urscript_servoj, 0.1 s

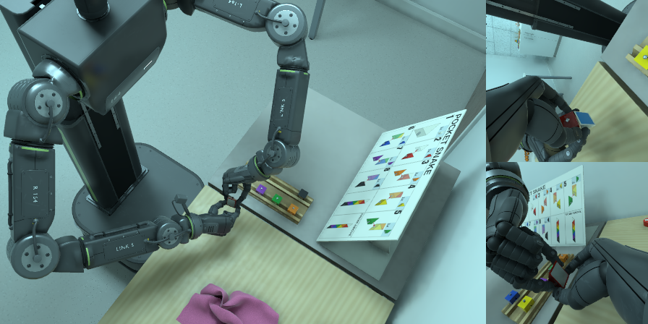R joints 38 52 -78 106 3 -1 116, 449 -48 90, -9 87 -48, 99 15 7, 10, tips 13 23 104, 13 54 105, 5 38 53, -9 36 47, -18 35 43. L joints 93 15 -125 82 -27 51 27, 443 -36 108, 17 -52 -84, 98 18 8, 13, tips 12 -21 104, 13 -55 105, 5 -38 53, -8 -35 47, -18 -35 43. Torso joints 774. Base. Camera 700 -488 1292, -22 41 -88, 83 55 5
servoj([0.6685, 0.9089, -1.3659, 1.8520, 0.0504, -0.0239, 2.0290]) # right
rq_move(223) # right
set_thumb([0.013, 0.023, 0.104]) # right
set_index([0.013, 0.054, 0.105]) # right
set_middle([0.005, 0.038, 0.053]) # right
set_ring([-0.009, 0.036, 0.047]) # right
set_little([-0.018, 0.035, 0.043]) # right
servoj([1.6165, 0.2680, -2.1895, 1.4353, -0.4670, 0.8980, 0.4752]) # left
rq_move(214) # left
set_thumb([0.012, -0.021, 0.104]) # left
set_index([0.013, -0.055, 0.105]) # left
set_middle([0.005, -0.038, 0.053]) # left
set_ring([-0.008, -0.035, 0.047]) # left
set_little([-0.018, -0.035, 0.043]) # left
set_torso([0.774])
set_base([0.000, 0.000, 0.0000])

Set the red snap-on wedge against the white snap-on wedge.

rq_move(255) # right
set_thumb([0.015, 0.037, 0.100]) # right
set_index([0.015, 0.040, 0.101]) # right
set_ring([-0.009, 0.035, 0.047]) # right
rq_move(201) # left
set_thumb([0.012, -0.017, 0.104]) # left
set_index([0.013, -0.059, 0.105]) # left
set_middle([0.005, -0.038, 0.054]) # left
set_ring([-0.009, -0.035, 0.047]) # left
set_base([0.000, 0.000, 0.0001])
